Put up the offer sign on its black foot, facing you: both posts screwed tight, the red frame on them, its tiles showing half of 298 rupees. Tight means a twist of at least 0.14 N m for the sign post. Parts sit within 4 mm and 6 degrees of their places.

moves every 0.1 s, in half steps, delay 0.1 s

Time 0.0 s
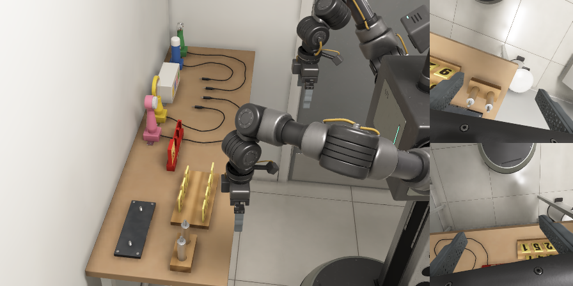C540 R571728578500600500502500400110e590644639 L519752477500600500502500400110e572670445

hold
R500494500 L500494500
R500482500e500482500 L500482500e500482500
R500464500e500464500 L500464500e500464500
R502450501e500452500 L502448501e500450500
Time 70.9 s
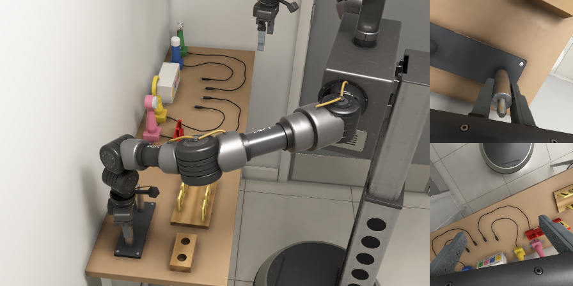C540 R544708626500600500469500405110e582624678 L442791492500600500483500402024e495699471

L500498500500624500500
L500498500500622500500e498476508
L501498498500622500500
L501498498500622500500e499488502
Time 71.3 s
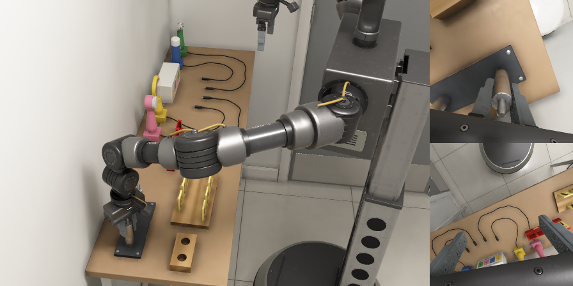C540 R544708626500600500469500405110e582624678 L442791492500600500415500447024e494695472

L501498498500622500500e501498498
L501498498500622500500e501500498
L499498497500622500500
L499498497500622500500e500502500
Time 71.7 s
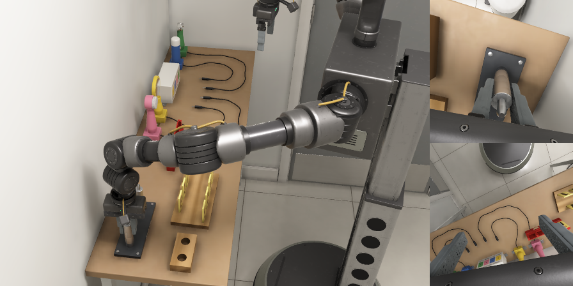C540 R544708626500600500469500405110e582624678 L442791492500600500404500527024e494694472

L499498497500622500500
L498498499500622500500e500502500
L498498499500622500500e500504500
L498498499500622500500
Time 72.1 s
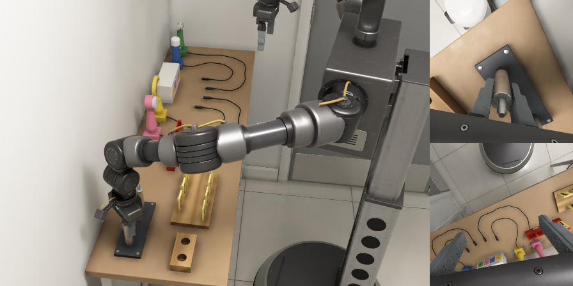C540 R544708626500600500469500405110e581624678 L443791492500600500456500590024e494694472

L498498499500622500500e499498502
L498498499500622500500e499502497
L498498499500622500500
L498498499500624500500e498500499
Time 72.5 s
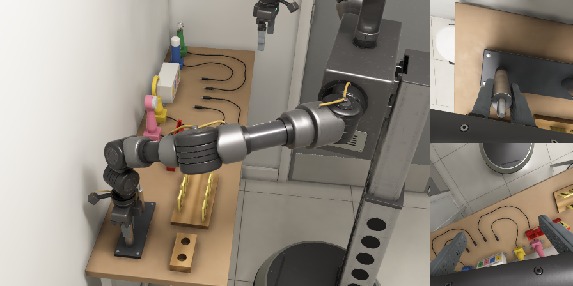C540 R544708626500600500469500405110e582624678 L443791492500600500537500593024e494694472

L497498501500622500500
L497498501500622500500e498504499
L497498501500622500500e498504499
L497496501500622500500
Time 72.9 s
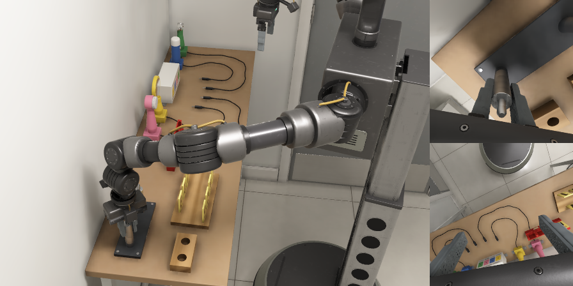C540 R544708626500600500469500405110e582624678 L442792492500600500594500535024e494695472

L499496502500616500500
L499496502500578500500
L499496502500536500500
hold
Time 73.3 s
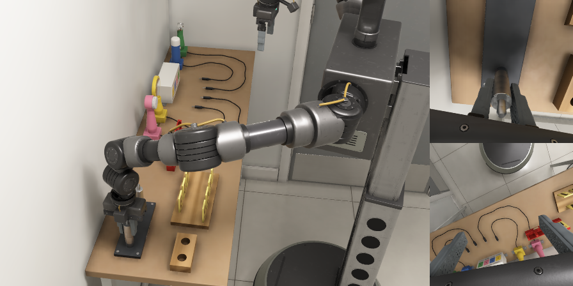C540 R544708626500600500469500405110e582624678 L442791492500600500596500473025e494693473

hold
L500498500500502500512
hold
hold
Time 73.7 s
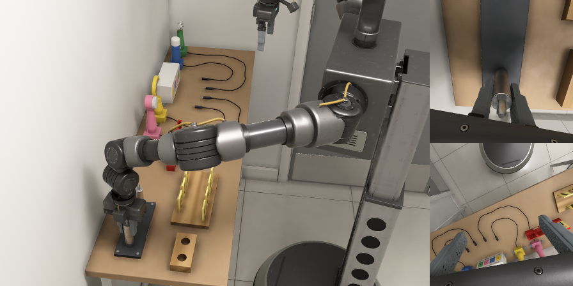C540 R544708626500600500469500405110e582624678 L442791492500600500596500471028e494693473

L500498500
hold
hold
L500476500
L500450500
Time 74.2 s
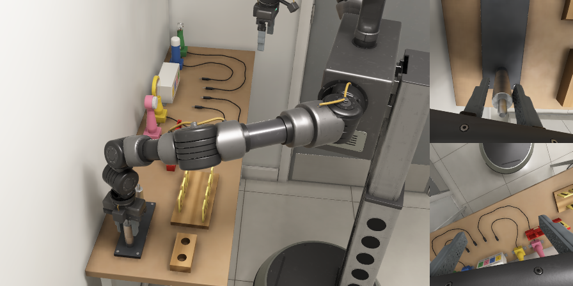C540 R544708626500600500469500405110e582624678 L442791492500600500596500471037e494692473

L500428500
L502426501
L502430507
L505438518500498500500
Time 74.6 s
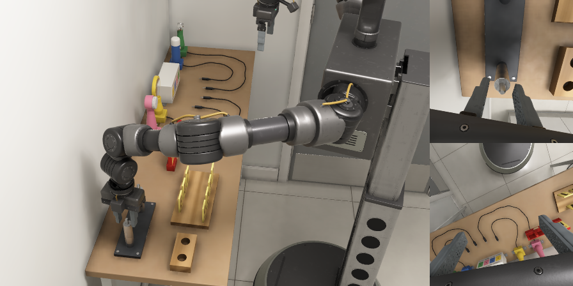C540 R544708626500600500469500405110e582624678 L442778492500600500596500471037e496684471

L510452547
L517464579500498500500
L522476605500496500500
L525482615500494500500
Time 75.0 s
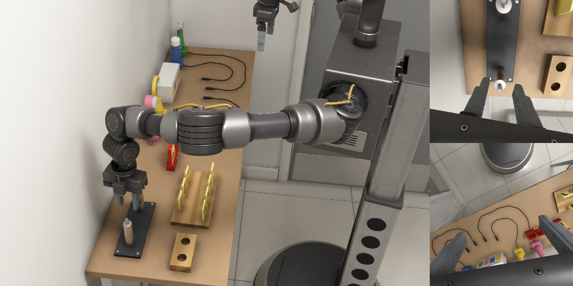C540 R544708626500600500469500405110e582624678 L445769503499600500596501472037e495679475

L526490619501492498500
L526492617501492498503
L527494615500492500500
L526496617500492500500
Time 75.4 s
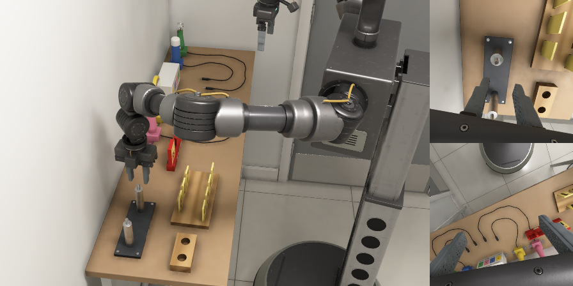C540 R544708626500600500469500405110e582624678 L450766526500600500597500477040e491678487

L528498620500494500500
L526500619500494500500
L526500619500494500500e494488594
L526500617500494500500e499486598
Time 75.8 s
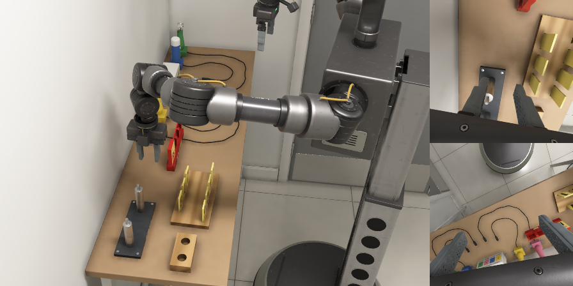C540 R544708626500600500469500405110e582624678 L455766549500600500598500482040e489678505

L525500617502494501500e503494599
L526504617502492501500
L526506617500492500500
L526508617500492500500
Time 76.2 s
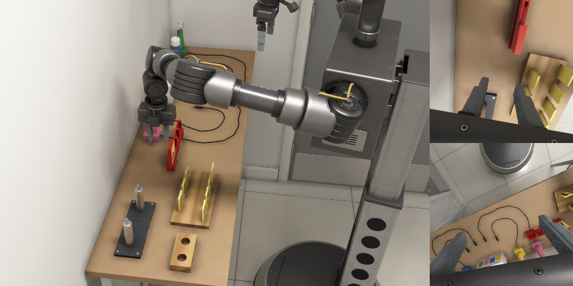C540 R544708626500600500469500405110e582624678 L460767573500600500599500487040e490678525

L525512615500494500500
L524518612502494501500
L521526594
L517534568
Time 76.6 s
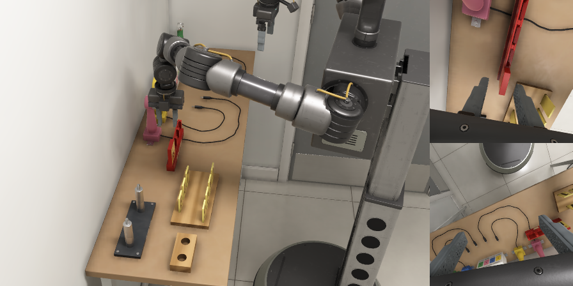C540 R544708627500600500469500405110e582624677 L465770595500600500600500491040e495683546

L508544536500498500500
L502546513
L500532500
L499512497
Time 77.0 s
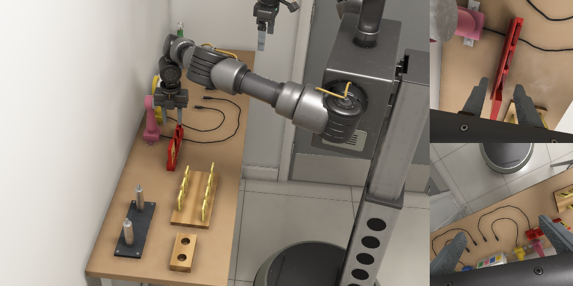C540 R544708627500600500469500405110e582624678 L467778602500600500600500492040e497689552

hold
L500498500
hold
L504510501500502500500
